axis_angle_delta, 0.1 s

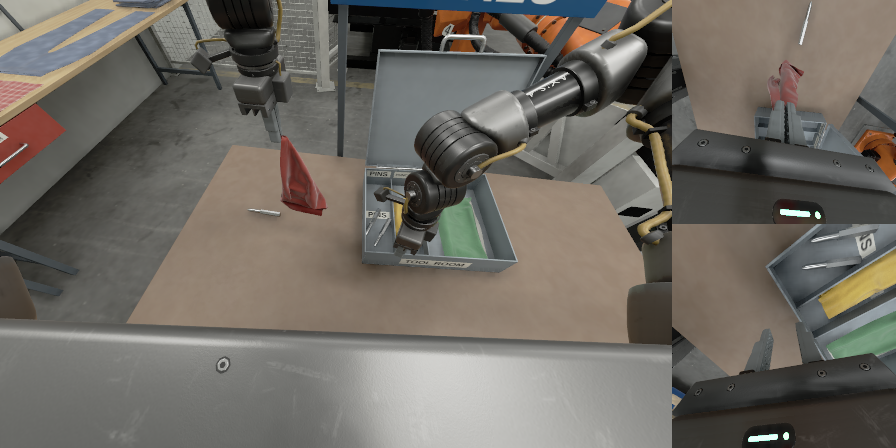R 376 -148 992, 0 1 -100, 93 -38 0, 33. L 514 138 1195, -1 0 -100, 99 -15 -1, 3. Base. Head 2 58. Camera 119 3 1492, 53 2 -85, 4 -100 0

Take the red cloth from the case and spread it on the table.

left rotation: -0.30 -0.36 -0.88 0.1; gripper: 0.4
head: 0.1 0.0
